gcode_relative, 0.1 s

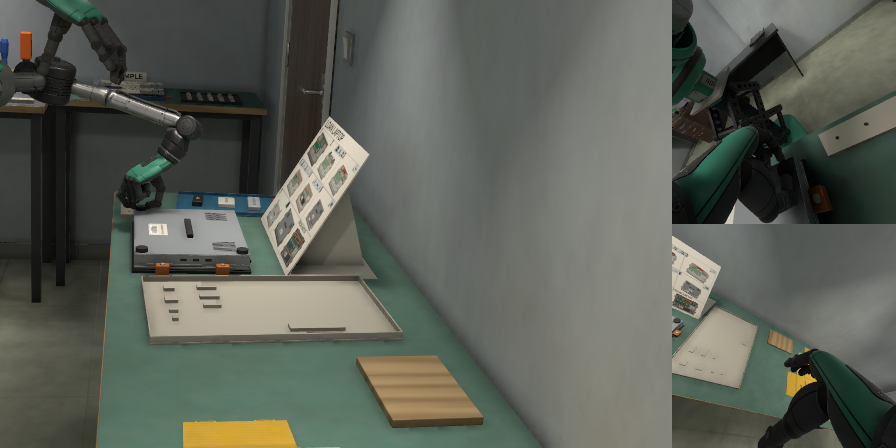R 437 -196 443, 0 0 -100, 100 0 0, 96, tips 15 -12 123, 21 106 124, 4 106 125, -13 107 122, -28 104 102. L 370 461 40, 1 0 -100, 91 42 1, 10, tips 18 -29 107, 18 -63 108, 7 -45 62, -10 -42 56, -22 -41 51. Base. Camera 906 -1664 658, -4 96 -27, 99 6 8

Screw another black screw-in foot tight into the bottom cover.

T2 G91 G1 X0.6 Y0.5 Z-1.0 A0.3 B0.5 C1.2 S0.0
T2 M100 (thumb) -1.1 11.1 4.0
T2 M100 (index) -2.1 -9.9 6.0
